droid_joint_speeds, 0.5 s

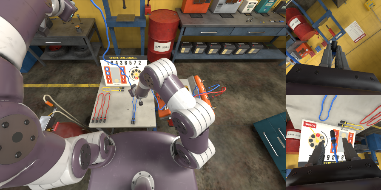R joints -34 31 32 100 15 -27 -15, 493 75 1077, 63 29 -72, -51 85 -10, 50. L joints 11 -16 7 95 0 22 -52, 500 272 1604, 93 17 -31, 13 65 74, 15. Torso joints 886. Base. Head 0 57. Camera 12 2 1748, 54 0 -84, 0 -100 0

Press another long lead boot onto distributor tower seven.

[0.01, 0.15, -0.02, -0.15, 0.00, 0.00, -0.01, 0.47, 0.00, 0.00, 0.00, 0.00, 0.00, 0.00, 0.00, 1.00, 0.000, 0.000, 0.000, 0.000, 0.00, 0.00]
